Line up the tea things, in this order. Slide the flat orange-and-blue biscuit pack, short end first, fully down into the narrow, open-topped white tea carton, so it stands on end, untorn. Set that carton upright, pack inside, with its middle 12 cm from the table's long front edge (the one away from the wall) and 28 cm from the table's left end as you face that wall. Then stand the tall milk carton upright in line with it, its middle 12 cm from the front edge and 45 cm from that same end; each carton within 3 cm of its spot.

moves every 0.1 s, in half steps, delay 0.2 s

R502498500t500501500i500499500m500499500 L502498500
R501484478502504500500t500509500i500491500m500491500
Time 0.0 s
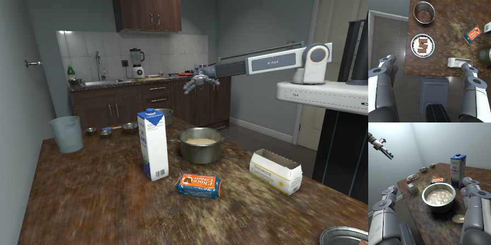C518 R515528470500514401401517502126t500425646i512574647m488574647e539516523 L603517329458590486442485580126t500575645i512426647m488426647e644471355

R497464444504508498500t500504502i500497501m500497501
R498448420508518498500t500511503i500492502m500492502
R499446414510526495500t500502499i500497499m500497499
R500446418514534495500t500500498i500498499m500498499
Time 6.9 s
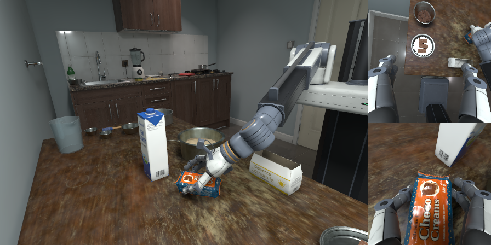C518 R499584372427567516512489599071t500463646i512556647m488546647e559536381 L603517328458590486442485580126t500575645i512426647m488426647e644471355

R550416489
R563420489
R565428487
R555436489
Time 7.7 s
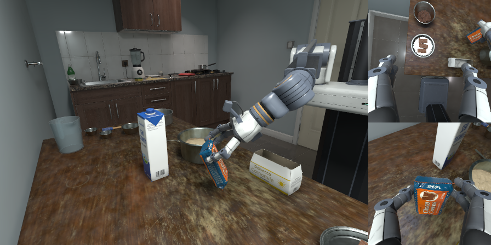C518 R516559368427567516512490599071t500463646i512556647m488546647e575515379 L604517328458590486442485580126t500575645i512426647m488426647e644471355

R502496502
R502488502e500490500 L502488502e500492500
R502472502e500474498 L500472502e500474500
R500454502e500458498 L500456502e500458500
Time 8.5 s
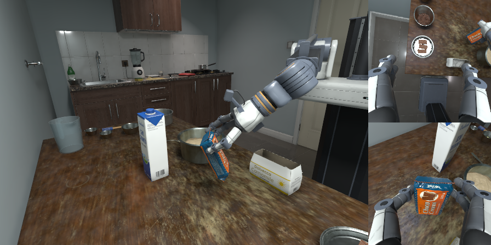C518 R516550368427567516512489599071t500463646i512556647m488546647e575505379 L603508328458590486442485580126t500575645i512426647m488426647e644460355

R500462502e500464498 L502462502e500464500
R500456502e500458498 L502456502e500458502
R502458502e500460498 L502458504e500462500
R502470502e500472498 L500472504e500472500
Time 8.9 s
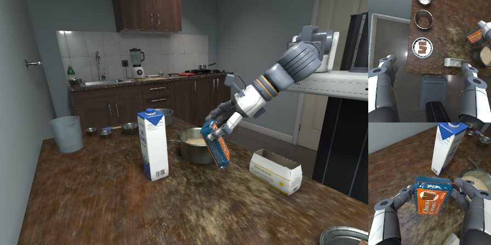C518 R516542368427567516512489599071t500463646i512556647m488546647e575499379 L603501328458590486442485580126t500575645i512426647m488426647e644454355

L500488502
hold
hold
hold
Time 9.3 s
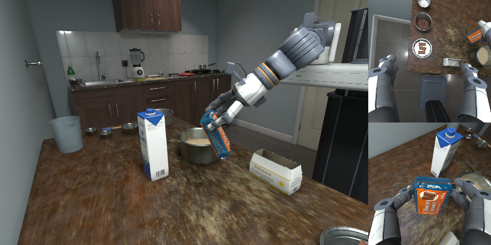C518 R516537368427567516512489599071t500463646i512556647m488546647e575493379 L603495328458590486442485580126t500575645i512426647m488426647e644448355

hold
R528498507502492494500
R555500509501484488500
R563500513503478484500
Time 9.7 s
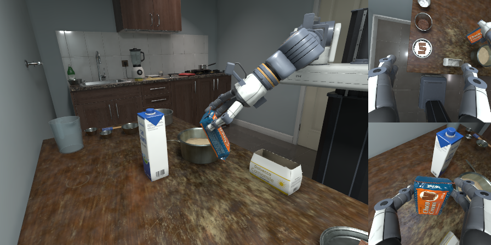C518 R516537368428567516512489599071t500463646i512556647m488546647e576493380 L603495328458590486442485580126t500575645i512426647m488426647e644449355

R553498511503474480500
R545498510505470478500
R541500510505468476500
R541500510505470476500
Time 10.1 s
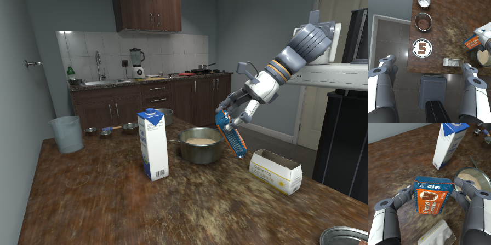C518 R527538369433574507497487599071t500463646i512556647m488546647e582490386 L603495328458590486442485580126t500575645i512426647m488426647e644449355

R539498510503470478500
R540498508503470478500
R541500510503470478500
R540500508505470476500
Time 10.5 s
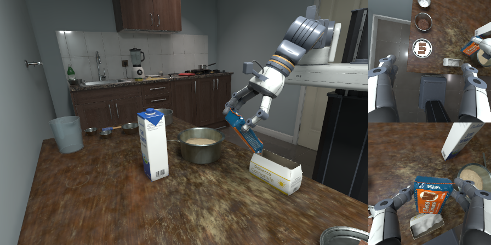C518 R537538371447585495470487594071t500463646i512556647m488546647e583485396 L603495328458590486442485580126t500575645i512426647m488426647e644449355

R539500510505470476500
R542498508505470476500
R549500509503470478500
R557502511503476484500
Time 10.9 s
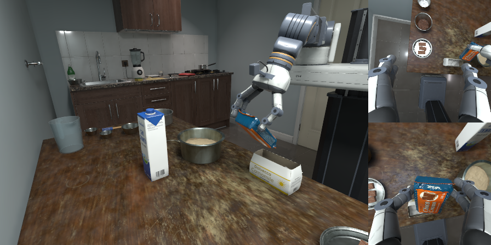C518 R545539372464592488448491585071t500463646i512556647m488546647e582482400 L603495328458590486442485580126t500575645i512426647m488426647e644449355

R559502511503484488500
R540500508
R516498503
hold
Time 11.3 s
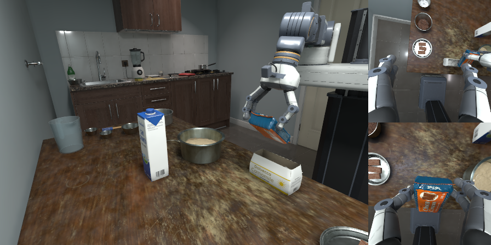C518 R557540374476596485435496576071t500463646i512556647m488546647e587481404 L603495328458590486442485580126t500575645i512426647m488426647e644449355

hold
R502494498491500513500
R502490494483500525500
R506490494480500531500
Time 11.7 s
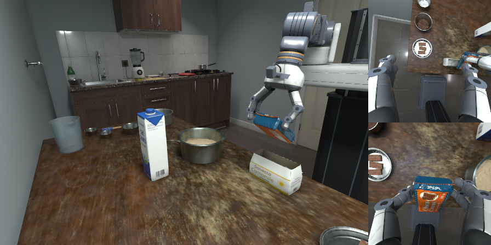C518 R557540374477596485435496576071t500463646i512556647m488546647e587481403 L603495328458590486442485580126t500575645i512426647m488426647e644449355

R506494496480500531500
R510500497480498531500
R510504501480498531500
R514508503480500533500
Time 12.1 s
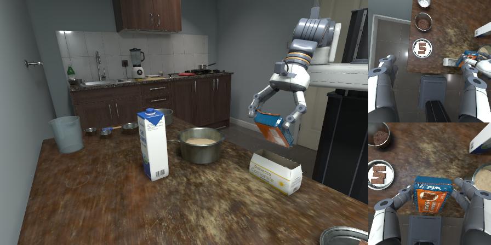C518 R558539372456585472436493577071t500463646i512556647m488546647e599486411 L603495328458590486442485580126t500575645i512426647m488426647e644449355

R514514505480500531500
R518526507481500527500
R521540509485500521500
R523548511491498515500
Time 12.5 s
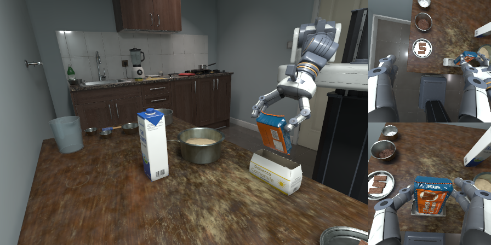C518 R559541372441571462438490578071t500463646i512556647m488546647e608493417 L603495328458590486442485580126t500575645i512426647m488426647e644449355

R521552513494498508500
R519552513496500506500
R517552511
R513550509498500502500
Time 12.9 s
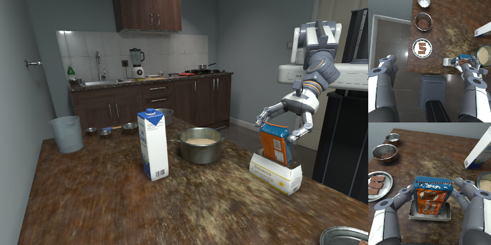C518 R563551374433561456439489578071t500463646i512556647m488546647e614505422 L603495328458590486442485580126t500575645i512426647m488426647e644449355

R508546508
R506536506
R504524504
hold
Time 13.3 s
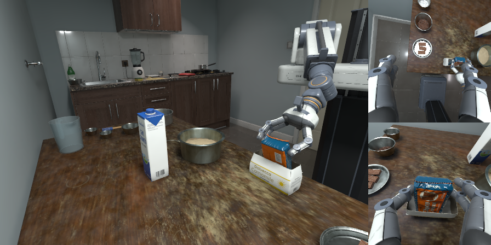C518 R566563376432558456439488578071t500463646i512556647m488546647e617516423 L603495328458590486442485580126t500575645i512426647m488426647e644449355

R502500502
hold
hold
Ri500504500
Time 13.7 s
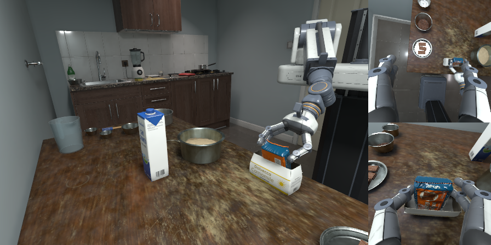C518 R566565376432558456439488578071t500463646i512556647m488546647e617518423 L603495328458590486442485580126t500575645i512426647m488426647e644449355

Ri500503500
hold
Ri500503500
hold
hold
Ri500502500
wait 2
R502496504506500492500
R504494506513500481500
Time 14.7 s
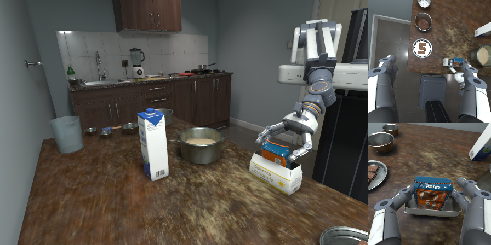C518 R566565376432558456439488578074t500464646i512562647m488546647e617518423 L603495328458590486442485580126t500575645i512426647m488426647e644449355

R508492508517500475500
R510492507517500473500
R510494507517502473500
R508494508519500473500
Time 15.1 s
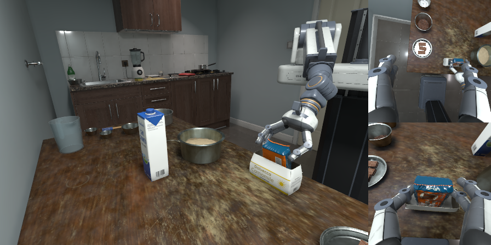C518 R567565377440570461438490578074t500464646i512562647m488546647e614511421 L603495328458590486442485580126t500575645i512426647m488426647e644449355

R508496508518500471500
R508494508517500473500
R508490504511500483500
R506486504502500496500
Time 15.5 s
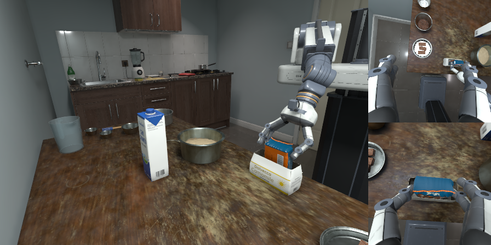C518 R569564379456585471436493577074t500464646i512562647m488546647e608504417 L603495328458590486442485580126t500575645i512426647m488426647e644449355

R506488506494500508500
R508492508491500515500
R508498506491500517500
R508500506491500513500
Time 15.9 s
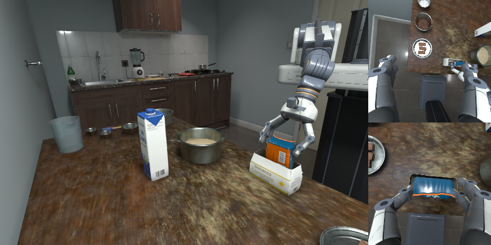C518 R571563379457586472436493576074t500464646i512562647m488546647e610504418 L603495328458590486442485580126t500575645i512426647m488426647e644449355

R506506504494500508500
R502508502
R502506502
hold
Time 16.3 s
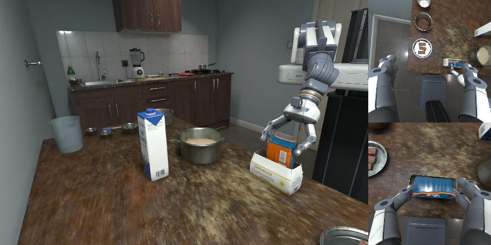C518 R572564380450580468437492577074t500464646i512562647m488546647e613506421 L603495328458590486442485580126t500575645i512426647m488426647e644449355

hold
hold
R500498500t500506500i500505500m500489500
Rt500488502i500514497m500507501
Rt500461496i500527490m500526497
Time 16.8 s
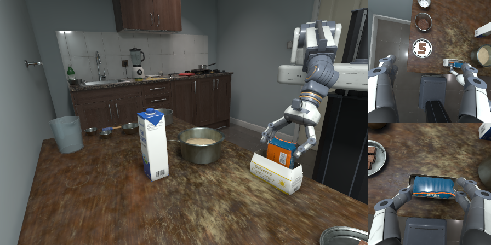C518 R572565380450580468437491577074t500463646i512563647m488546647e613507421 L603495328458590486442485580126t500575645i512426647m488426647e644449355

Rt500442485i500530486m500548488
Rt500452483i500523487m500543486
Rt500469482i500516489m500531484
Rt500486489m500515489
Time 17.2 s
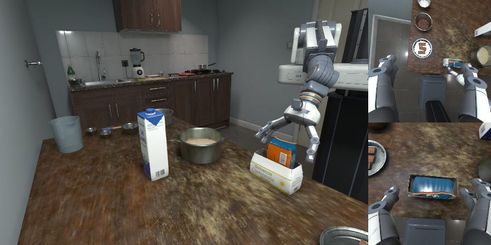C518 R572565380450580468437491577126t500412637i512593635m488587640e613507421 L603495328458590486442485580126t500575645i512426647m488426647e644449355

hold
Ri500503498
Rt500498497
R500508504496502502500t500504504i500494504m500495503
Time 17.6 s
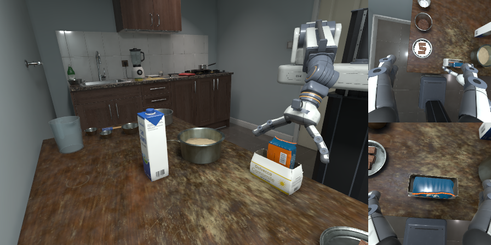C518 R572565380450580468437491577126t500399627i512601630m488601629e613507421 L603495328458590486442485580126t500575645i512426647m488426647e644449355

R498528508490506505500i500494504
R499544512484510507500t500505504m500495503
R499550514479512511500t500507506i500495503m500495503
R501546512481510511500t500507506i500495503m500495503
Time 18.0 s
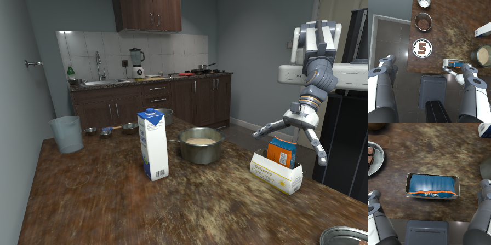C518 R571570381446577465440494580126t500402630i512596633m488597632e615513423 L603495328458590486442485580126t500575645i512426647m488426647e644449355

R501540510486506507500m500495503
R500526508492504502500t500507505i500496502m500496503
R500512506t500508505i500496502m500496502
Rt500508505i500494504m500494505
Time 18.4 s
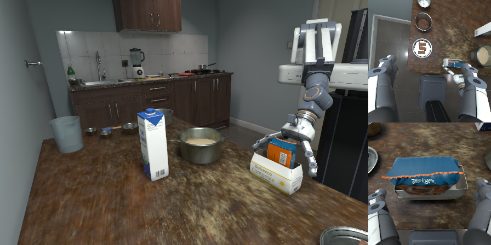C518 R571578383440570461445500583126t500410636i512592635m488591636e617522426 L603495328458590486442485580126t500575645i512426647m488426647e644449355

Rt500506504m500494505
Rt500504503i500496503m500495504
Rt500504502i500496503m500492504
Rt500504502i500496503m500491505
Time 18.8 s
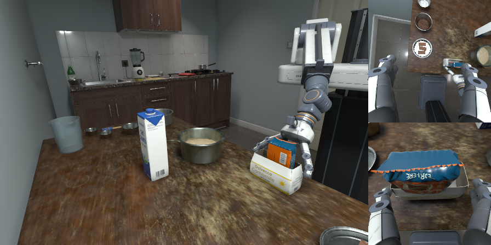C518 R571579383440570460445500583126t500418641i512586639m488585640e617523426 L603495328458590486442485580126t500575645i512426647m488426647e644449355

Rt500504502i500496503m500493504
Rt500502501i500495503
Rt500502501i500495503m500495502
Rt500497498i500495503m500499500
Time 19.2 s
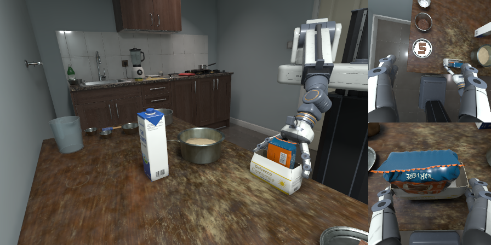C518 R571579383440570461445500583126t500422644i512582642m488578644e617523426 L603495328458590486442485580126t500575645i512426647m488426647e644449355

Ri500495503
Ri500495503
Ri500495502m500501500
Rt500506503m500497501
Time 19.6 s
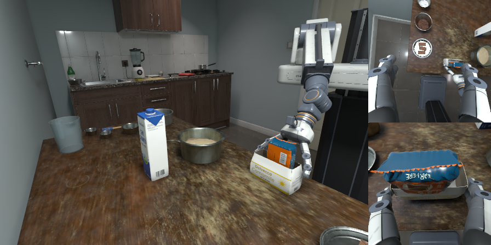C518 R571579383440570461445500583126t500419642i512576646m488578644e617523427 L603495328458590486442485580126t500575645i512426647m488426647e644449355

Rt500513506i500491503m500492504
Rt500517507i500488504m500487505
Rm500489504
Rt500517506i500486505m500486505
Ri500487504
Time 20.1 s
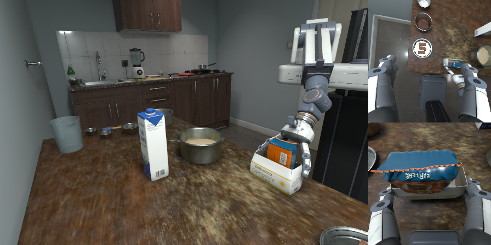C518 R571578383440570460445500583126t500424645i512572647m488575646e617523427 L604495329458590486442485580126t500575645i512426647m488426647e644449355

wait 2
R504498492
R509498479
R514498467
R520496459
R523496451
